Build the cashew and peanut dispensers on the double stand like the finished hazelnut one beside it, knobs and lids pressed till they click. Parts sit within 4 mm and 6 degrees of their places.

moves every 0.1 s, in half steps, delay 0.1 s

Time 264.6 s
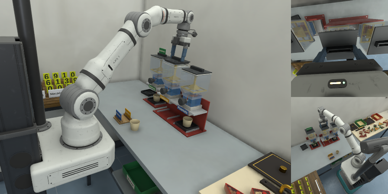C521 R553553543490599494553500415083e497505478

R500520500
R500514500
R498506498
hold
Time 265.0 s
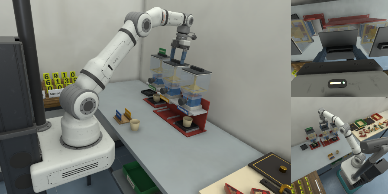C521 R553557543490599494553500415083e497505478

R500502500
hold
R500504500
R500512500
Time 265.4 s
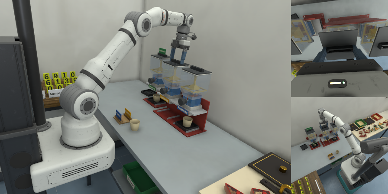C521 R553557543490599494553500415083e497505477

R500522500
R500532500
R500540502
R502542502
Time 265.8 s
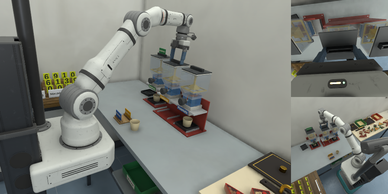C521 R553557543491599494553500415083e497505477

R502546502
hold
R500544500
R500532500
